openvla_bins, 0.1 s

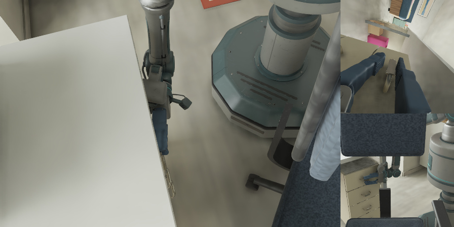R -26 84 895, 1 90 -44, -8 -43 -90, 31. Camera 1377, -10 -43 -90

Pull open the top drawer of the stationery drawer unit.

128 128 128 128 129 128 0
